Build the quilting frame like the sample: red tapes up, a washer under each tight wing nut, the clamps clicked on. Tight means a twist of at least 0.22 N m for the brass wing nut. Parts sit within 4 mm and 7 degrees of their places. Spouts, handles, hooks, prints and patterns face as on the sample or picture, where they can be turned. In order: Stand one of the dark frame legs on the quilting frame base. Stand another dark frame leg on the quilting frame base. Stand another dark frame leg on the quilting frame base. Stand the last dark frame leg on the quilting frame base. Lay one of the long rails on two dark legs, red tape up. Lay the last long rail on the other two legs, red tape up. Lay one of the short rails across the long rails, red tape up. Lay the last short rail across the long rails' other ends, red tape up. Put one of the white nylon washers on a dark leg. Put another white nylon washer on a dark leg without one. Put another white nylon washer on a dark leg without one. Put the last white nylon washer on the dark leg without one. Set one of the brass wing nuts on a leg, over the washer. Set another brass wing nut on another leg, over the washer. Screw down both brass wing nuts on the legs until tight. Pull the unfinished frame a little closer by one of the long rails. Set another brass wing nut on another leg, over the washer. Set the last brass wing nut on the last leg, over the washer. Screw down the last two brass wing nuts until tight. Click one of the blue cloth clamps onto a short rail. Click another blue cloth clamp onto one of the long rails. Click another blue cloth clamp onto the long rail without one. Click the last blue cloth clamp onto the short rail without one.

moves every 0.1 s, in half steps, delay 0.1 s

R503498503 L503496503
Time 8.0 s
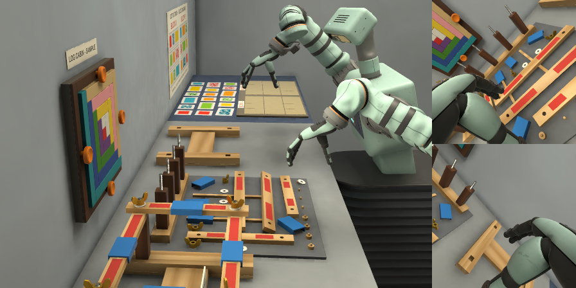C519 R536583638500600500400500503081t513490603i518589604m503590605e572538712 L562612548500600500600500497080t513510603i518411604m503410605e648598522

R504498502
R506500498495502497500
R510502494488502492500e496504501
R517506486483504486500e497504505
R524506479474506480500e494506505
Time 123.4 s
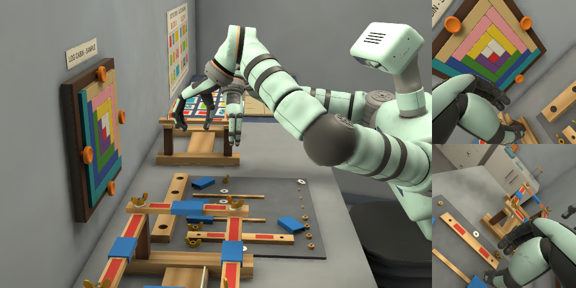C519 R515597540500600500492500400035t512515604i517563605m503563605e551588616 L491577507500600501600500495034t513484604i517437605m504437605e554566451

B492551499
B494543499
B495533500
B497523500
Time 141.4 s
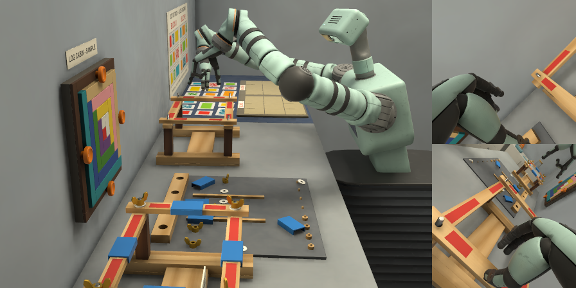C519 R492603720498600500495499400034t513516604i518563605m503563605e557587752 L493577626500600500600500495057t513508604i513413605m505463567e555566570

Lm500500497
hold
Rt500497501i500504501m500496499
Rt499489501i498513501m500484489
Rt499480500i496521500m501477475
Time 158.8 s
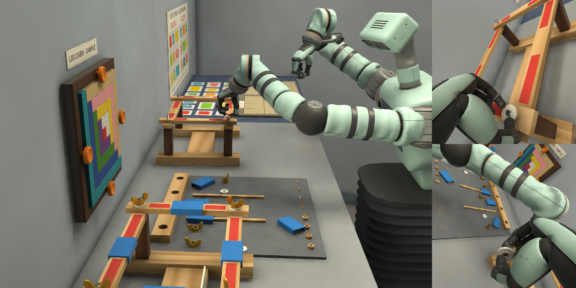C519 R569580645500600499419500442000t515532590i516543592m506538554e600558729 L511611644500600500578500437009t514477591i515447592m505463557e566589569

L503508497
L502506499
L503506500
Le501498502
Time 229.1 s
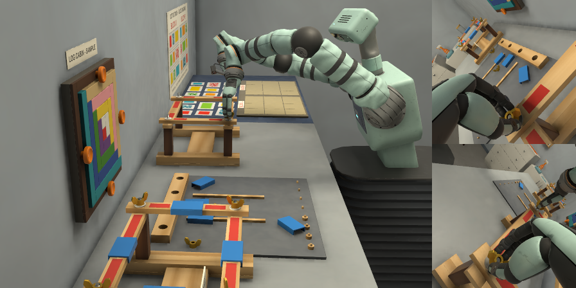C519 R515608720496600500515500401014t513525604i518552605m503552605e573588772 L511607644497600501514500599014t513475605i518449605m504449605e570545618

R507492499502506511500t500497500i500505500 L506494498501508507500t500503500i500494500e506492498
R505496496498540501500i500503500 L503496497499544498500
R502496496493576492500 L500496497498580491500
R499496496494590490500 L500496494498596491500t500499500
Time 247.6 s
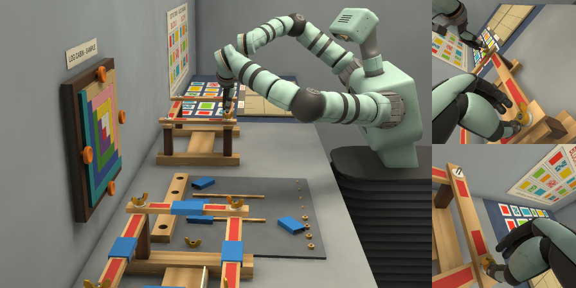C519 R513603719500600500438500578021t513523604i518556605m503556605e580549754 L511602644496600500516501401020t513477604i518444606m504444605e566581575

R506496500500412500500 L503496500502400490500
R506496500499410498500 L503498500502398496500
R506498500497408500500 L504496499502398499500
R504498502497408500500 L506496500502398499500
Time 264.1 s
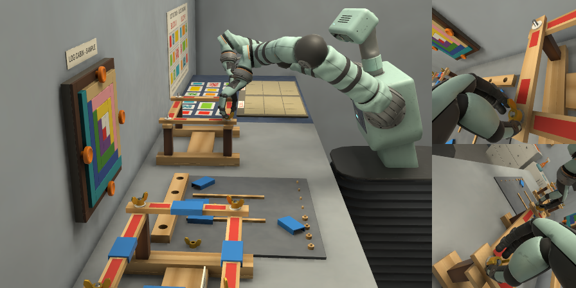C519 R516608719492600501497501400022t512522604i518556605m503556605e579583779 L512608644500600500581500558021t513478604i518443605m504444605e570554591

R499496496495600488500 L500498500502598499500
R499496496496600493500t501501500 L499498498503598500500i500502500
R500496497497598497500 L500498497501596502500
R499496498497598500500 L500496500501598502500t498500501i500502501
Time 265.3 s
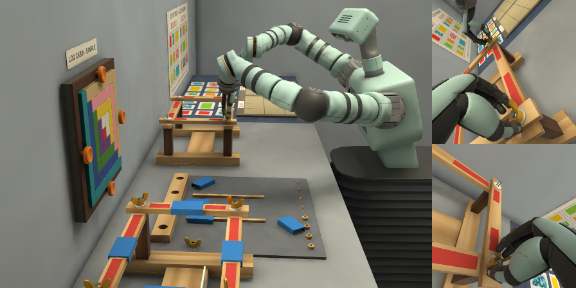C519 R514608719500600499425501567021t513522605i518556605m504556606e579554759 L511608644493600501493500400021t513478605i518444606m504444605e563583579

R503494503500598503500t501502500m500499499 L505496503494574505500
R505496503499598508500 L503496503497534503500i499501499
R504496502499576511500e495486415
R504494499500536506500
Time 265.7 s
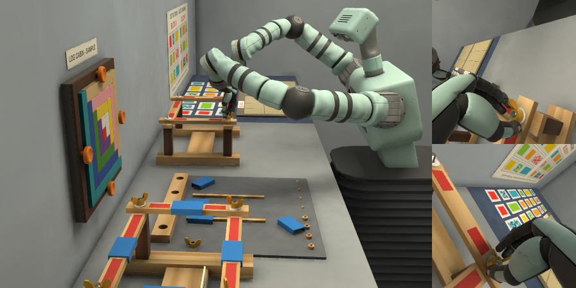C519 R513608719495600500490499599021t513523605i518556605m504556605e577547738 L511608645490599502451497413021t513478605i518444605m504444605e559583586

hold
hold
Li500500501
R504496502500498500500
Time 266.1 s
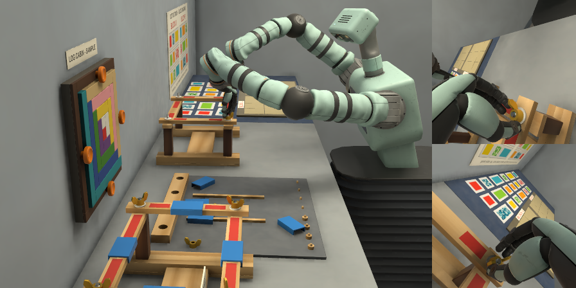C519 R513608719494600501499499600021t513523605i518556605m504557605e577547737 L511608645490599501452496413021t512478605i517444605m504444605e559583586

R503498500500482497500m500498500 L503498500502484499500
R503498500500462494500t500500499 L503498500503462497500i501500500e509516477
R502498499500454494500 L503498500504452499500
R502498499500452494500t499499500 L503496500504452499500t501500500
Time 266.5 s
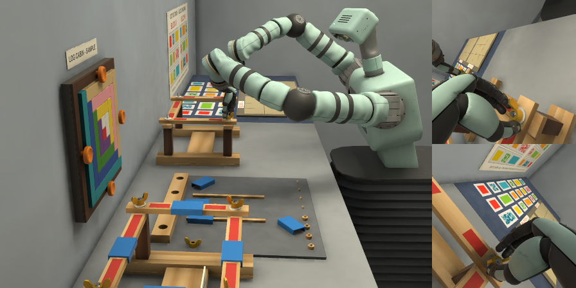C519 R513608719497600500479499598019t513524604i518556605m504555605e578547742 L511608645491600501469498405020t512477604i518444606m504444605e562585581

R501484502500454494500m500501500 L501482502505456496500t501501500
R501464502500458497500 L501464502503460495500
R503470500499446498500 L503470500502440490500
R504488499499424498500 L502486499502414487500
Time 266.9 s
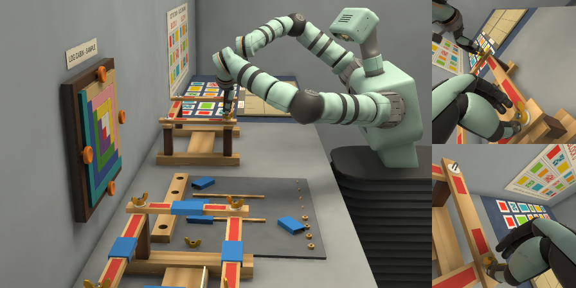C519 R513604719500600500446500584021t513523605i518556605m504556605e580548753 L511603645494600501505501400021t513477604i518444606m504444605e566581575

R507496499500412500500 L502494499502402490500
R506498500498410501500 L503496500500398494500
R506498500497410500500 L504498502500398497500
R505498503499408498500 L504498502502396499500
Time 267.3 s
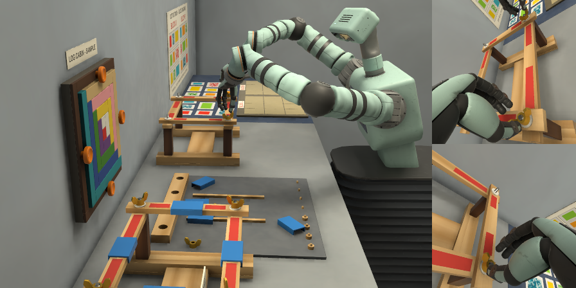C519 R514603718500600500405500533021t513523605i518556605m504556605e584557772 L511603644500600500572499431021t513478604i518444606m504444605e571573571

R505498503500408500500 L504496499500396500500
R504498502498410501500 L504496499500396500500
R506498500497410500500 L504496502500396500500e485440571
R506500500499408498500 L504496502499396498500
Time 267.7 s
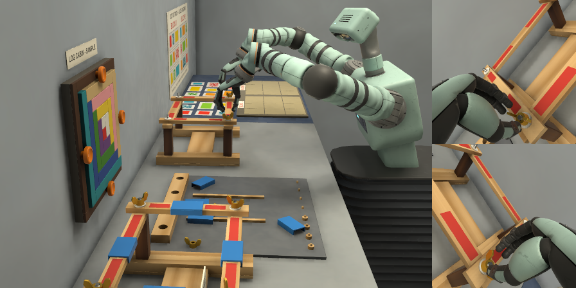C519 R515603719500600501407500464021t513523605i518556605m504556605e587568782 L511603644501600501600499503021t513478604i518444606m504444605e571561580

R504500502500408500500 L504496502497396500500
R504498502500410503500 L504496502497396500500e497440609
R504498502502408506500 L506496500500396503500
R504498502504408510500 L506496500501398507500
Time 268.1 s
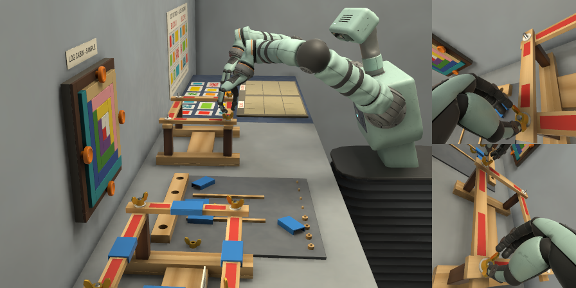C519 R515603719498600501452500412021t513523605i518556605m504556605e582577781 L512603644500600501568499574021t513478604i518444606m504444605e570548602

R506498500505410512500 L506502500500426506500
R506500500508412509500 L504508502501462504500
R503502497507434505500 L502516499501484502500
R502510496505464503500 L502522496500498500500
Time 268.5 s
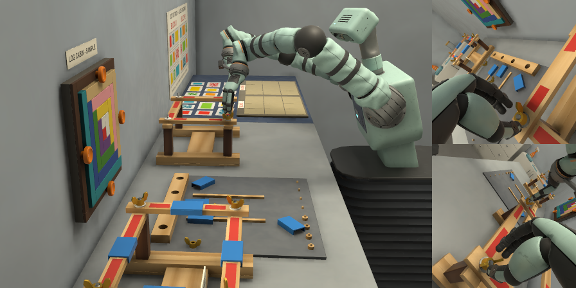C519 R515604720490600500517502402021t513523605i518556605m504556605e574581772 L512605645495600501527501596021t513478604i518444606m504444605e570546613

R503518497504486502500 L503516497499534496500
R504520499502500499500 L503504500498576491500
R503512497497534497500e509520519 L502498499499596493500
R502504496493572495500 L500496497500600497500e492554396
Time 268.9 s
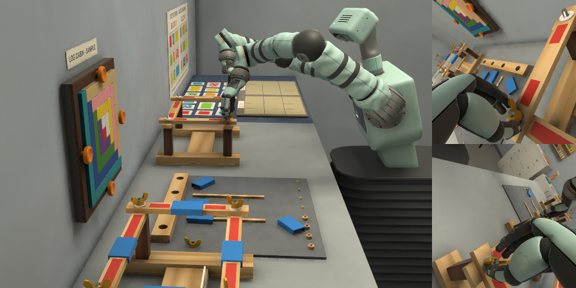C519 R515608720490600501523503403021t513523605i518556605m504556605e575584774 L512608645500600500561500579022t513478604i518443606m504444605e569550600

R500498497493592492500 L500496497500598500500i500501499
R500496497495596488500 L502496499501598502500
R500496497495596491500t501500500 L500498500501600502500t499499500i500502499
R500496497496598495500 L499498498500600500500
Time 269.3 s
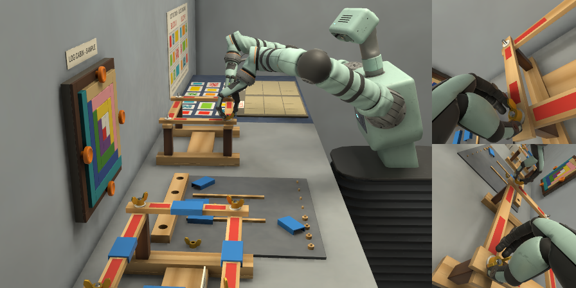C519 R515608719498600501456500410022t511522605i518556605m504557605e583580783 L512608644500600500599500515022t513478604i518443605m504444605e570563579

R500496497497596497500t502501500 L500496500500598500500i500502500
R499496498499596498500 L501496502501598502500i500502500
R500496500498590501500 L500496500501588502500
R500496500498580501500t503501500 L500496500501574502500t498498500
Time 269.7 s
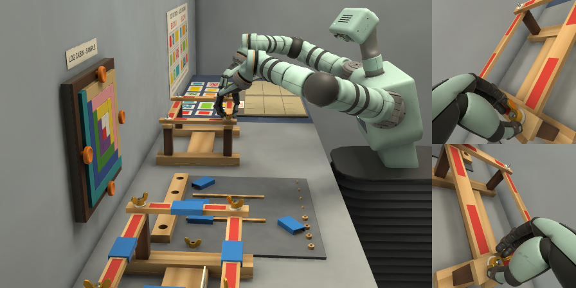C519 R515608718500600500407501463022t511521605i518556605m504557605e586571782 L511608644500600500583500445022t514479605i517443605m504444605e572573570

R500496500500576500500t503502500m499498500 L501496502500566500500
R500496500500576500500t504502499 L503498503500564500500t497497499
R498496501500576500500m499497499 L503498503498564504500
R500496503500576500500e477458437 L503496503499564508500t496497499i501503499
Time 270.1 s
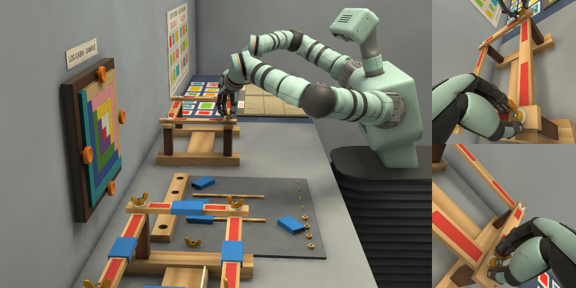C519 R514608718500600500402500520023t511521605i518556605m504558606e582563773 L511608644500600501546501411023t515479605i517443605m504444605e569580571

R501496502500576500500t505503500m499497499 L504496502499564508500t496496499
R501496502500574500500t507504500 L505496503498564510500t495496499
R503496503501550502500t508505500m499496499 L505496503496564511500t494496499
R504496502501520502500t510506500 L505496503495562510500i501504500
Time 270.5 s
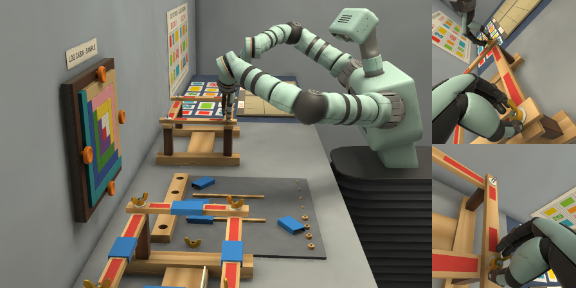C519 R513608718500600500426500568024t508520604i518556605m504558606e579555760 L511608644493600501498501400022t515479605i517443605m504444605e564584577

Rt511506499m498495498 L504496505495542507500t493496499
Rt512507499m498494498 L504496505498516504500t492496499
R504496502t513507499 Li501505499
Rt514507499 Lt489494498
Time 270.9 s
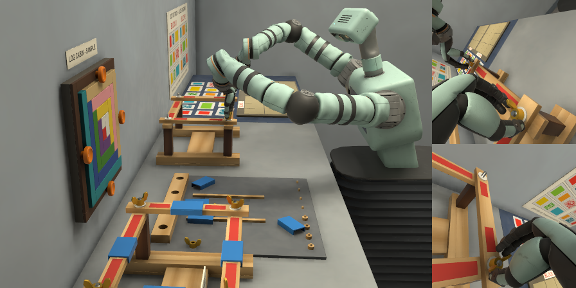C519 R513608718500600501429499570024t508520604i518556605m504558606e578555760 L511608645490599502474499403023t517479605i517443606m504444605e562585580

Rt515508499m498493498 Lt488494498
Lt487494498
Rt515509498m498493497 Lt487493497
R504496502500496500500t516506498i500503500m498495497 L503496500500496500500t486496497i502502499m500497500
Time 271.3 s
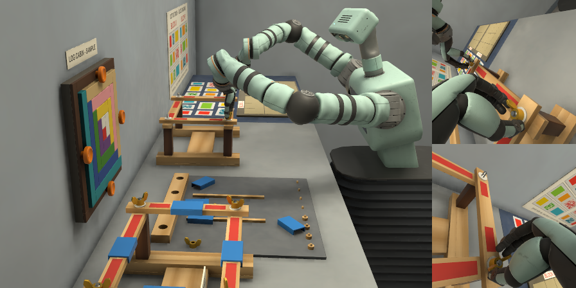C519 R513608719500600501429500570024t509520605i518556605m503558606e579555760 L511608645490599502475499403023t517479605i517443606m504444605e562584580

R506498500499460498500t516503498i500506500m498499497 L503498500503460500500t485500497i502498499m500494500
R506496500499426498500t516502498m498500498 L504496499507428499500t485501497i502497499
R506494500498430501500t514500499m499501499 L504494499507436499500t487501498i501496499e527484464
R503494500498450501500t508500499m499501500 L500494500506458500500t492501499i501496500
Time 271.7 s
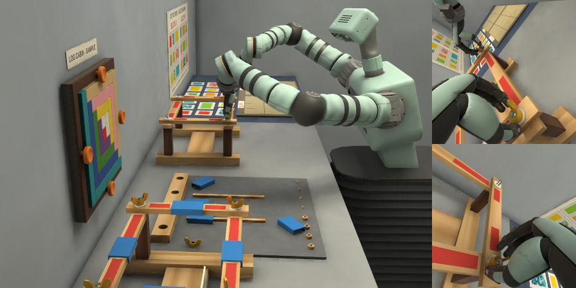C519 R514608719500600500408500539027t520520604i518561605m501558604e581561771 L511608645490599501510502401028t507480603i519441605m504439605e568583572

R500494500500474500500t504499500m501502501 L500494500503480500500t497501499i499497500
R500490500t493497501m502503501 L500494500t501501500i499498501
R502470499t489496501m502503501 L500488500500500500500t504501501
R503452492500498500500t488497501 L503482500t506501501
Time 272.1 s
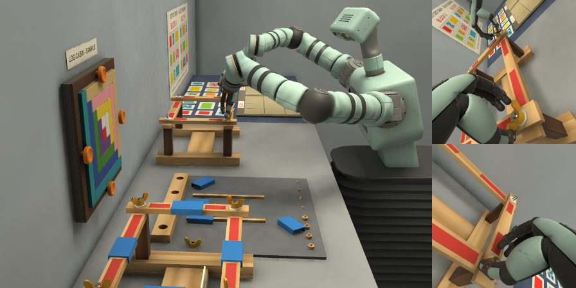C519 R514606718500600500403500522030t523519604i518562605m503561605e583562773 L511607645490599501524504403032t503482602i518438605m504438605e569581571

R504450465500494500500 L506478500t508501502
R502462435500490500500 L506476500t507501501
R499478416500488500500 L502478499
R499490411498488501500 L502478499
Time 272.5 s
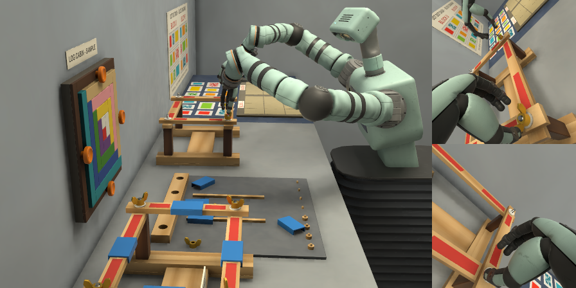C519 R514597708500600500401500517033t513517604i518562605m503562605e579558764 L511603645490599501524504403033t511484604i518438605m504438605e569579572

R499498411498488501500 L503476500
R500504412498488501500 L503476500
R502514424498490501500 L503480500
R501524441500490500500 L503482503
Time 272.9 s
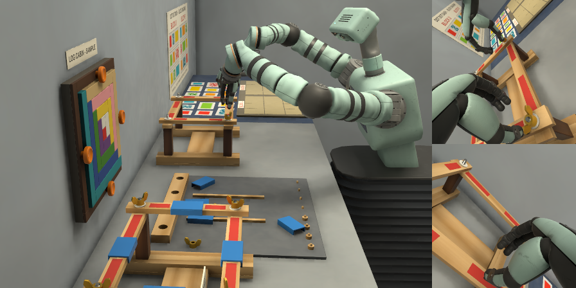C519 R513598688500600500400500508033t513517605i518562605m503562605e573558751 L511598644490599501524504403033t512484604i518438605m504438605e568577572

R502532466 L503484503
R502534490498498501500 L503486503
R503520500498498501500
hold
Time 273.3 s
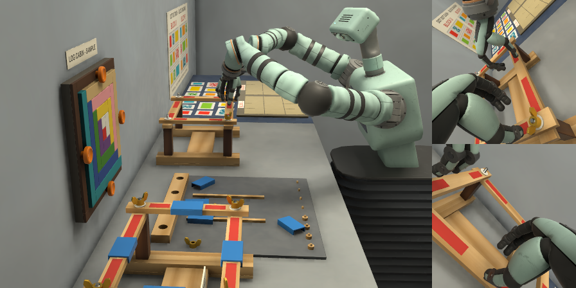C519 R513606682500600500400500504033t513517605i518562605m503562605e570561748 L511596644490599501524504403033t512484604i518438605m504438605e568576573

L503496500
hold
R501500502t500497500i500503500m500503500
R500520503t500494500i500506500m500506500
